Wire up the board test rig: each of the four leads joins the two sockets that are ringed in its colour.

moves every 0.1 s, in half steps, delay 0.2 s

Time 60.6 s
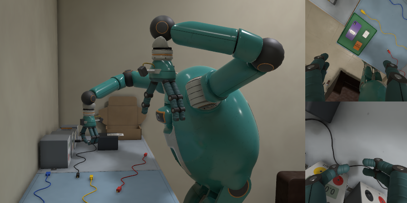C506 R428602677500600500575500434027t500477630i512521631m488521631e472520734 L511535497500600500437500578126t500575645i512426647m488426647e583494496

R541500405498454499500
R541498405498454499500
R539500406500454500500
R532500405500454500500
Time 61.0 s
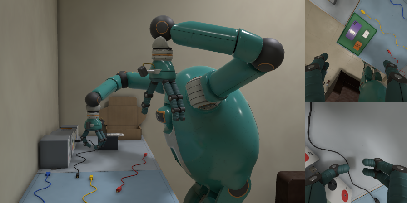C506 R437601657500600500593500464027t500477630i512521631m488521631e464523724 L511535497500600500437500578126t500575645i512426647m488426647e583494496

R510500402501454498500e460510419
R484498401498454499500e462508409
R471498402498460499500e468510409
R466500404500468500500e473512407
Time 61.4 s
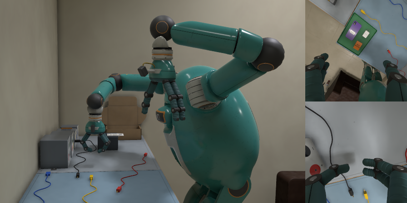C506 R440601636500600500600500498027t500477630i512521631m488521631e455525707 L511535497500600500437500578126t500575645i512426647m488426647e583493496

R462498402500480500500e479510403
R463498405e487510404
R468500415
R472508430
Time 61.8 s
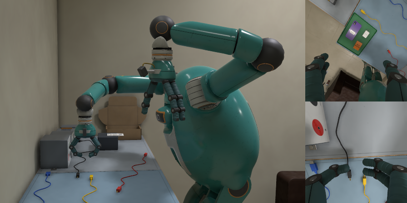C506 R432601615501600500599499514027t500477630i512521631m488521631e450528686 L511535497500600500437500578126t500575645i512426647m488426647e583494496

R481518456
R490524477
R497522492499500502500
R501512498
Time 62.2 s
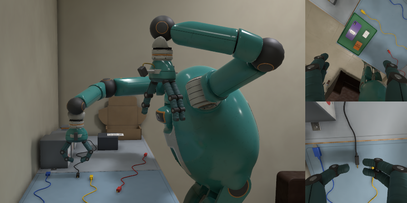C506 R428604604501600500599499514027t500477630i512521631m488521631e451531674 L511535497500600500437500578126t500575645i512426647m488426647e583494496

R500506500
hold
hold
hold
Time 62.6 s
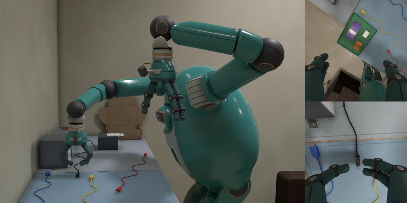C506 R428606604500600500599500514027t500477630i512521631m488521631e451532673 L511535497500600500437500578126t500575645i512426647m488426647e583494496

hold
R504508502
R506520502500498500500
R505530504500496500500
R504532502
R502534501
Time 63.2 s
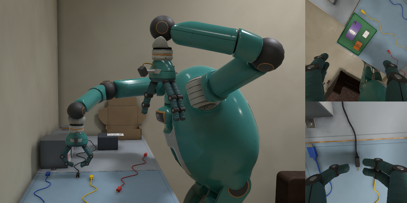C506 R429609604500600500599500515027t500477630i512521631m488521631e451534674 L511535497500600500437500578126t500575645i512426647m488426647e583494496

R502532501
R500526500
R500518500t500506500i500496500m500496500
R500512500i500495500m500495500
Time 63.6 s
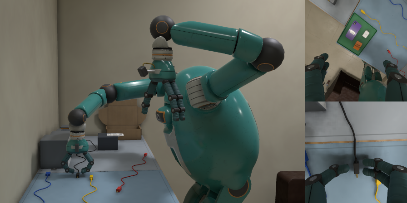C506 R429616604500600500599500516027t500477630i512521631m488521631e452538673 L511535497500600500437500578126t500575645i512426647m488426647e583494496

R500508500t500506500i500495500m500495500
Ri500495500m500495500
Rt500502500i500495500m500495500
Rt500502500i500495500m500495500
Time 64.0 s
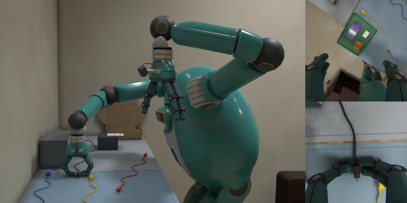C506 R429618604500600500599500516017t500483629i512517630m488517630e452539673 L511535497500600500437500578126t500575645i512426647m488426647e583493496

Rt500503500i500495500m500495500
Rt500503500i500495500m500495500
Rt500499500i500495500m500501500
Rt500503498i500497499m500497499
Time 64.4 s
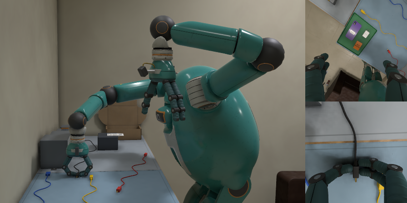C506 R429618604500600500599500516009t500485629i512512630m488512630e452539673 L511535497500600500437500578126t500575645i512426647m488426647e583494496

Rt500512492i500491494m500490494
R499502502t500520486i500485490m500483490
R498490504500502500500t500523484i500482488m500481488
R500478506500510500500m500480488e496480509
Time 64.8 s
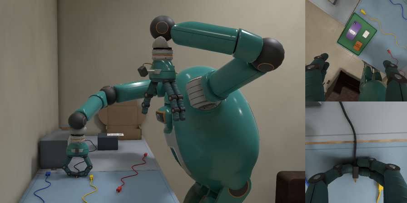C506 R429618604500600500599500516006t500486628i512509629m488511630e452539673 L511535497500600500437500578126t500575645i512426647m488426647e583494496

R500470511500528500500t500523483i500483489
R500474515500546500500i500482489m500479487
R501478520500558500500t500523482
R501478524500564500500
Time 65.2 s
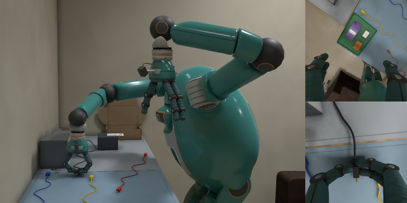C506 R429613606500600500600500501005t500487629i512508629m488512630e451536676 L511535497500600500437500578126t500575645i512426647m488426647e583494496

R499480528500566500500
R499484530500568500500i500481488m500478486e499484530
R500488532500568500500
R500488530500568500500
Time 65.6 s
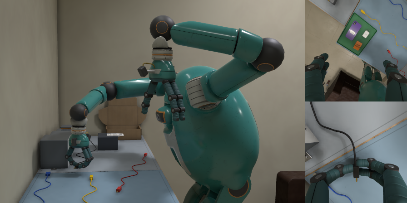C506 R429609611500600500589500455005t500488629i512508630m488512631e451533682 L511535497500600500437500578126t500575645i512426647m488426647e583494496

R500490532501568498500
R500490532501566498500
R500492532502566501500
R499494534502566501500e504490532
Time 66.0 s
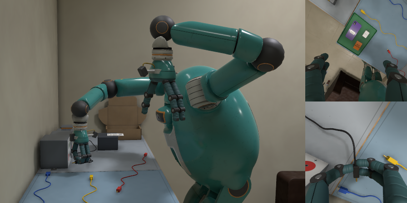C506 R429606618500600500556500417005t500487629i512508630m488511631e451532689 L511535497500600500437500578126t500575645i512426647m488426647e583494496

R499494549500552500500e507486546
R497492570500534500500
R495496586500516500500
R492498598500506500500
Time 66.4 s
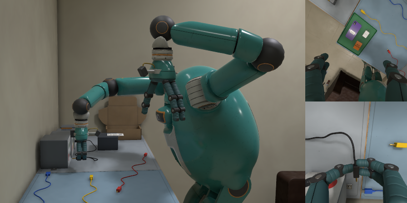C506 R429605628500600500517500401005t500487629i512508630m488511631e453530699 L511535497500600500437500578126t500575645i512426647m488426647e583494496

R490504593
R489510580
R487516557
R487518538
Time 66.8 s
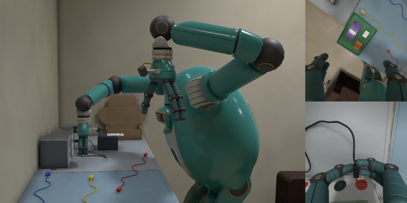C506 R427605648500600500512500401005t500487629i512508630m488511631e459528715 L511535497500600500437499578126t500575645i512426647m488426647e583494496

R490514520
R493508508
R496504500
hold
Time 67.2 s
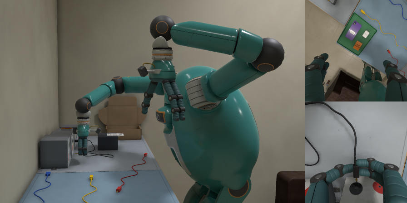C506 R425608655500600500512500401005t500487629i512508630m488511631e460529718 L511535497500600500437500578126t500575645i512426647m488426647e583494496

hold
hold
R500500500
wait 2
R496500500499500502500
R489500500e499492497
R485500500498498504500
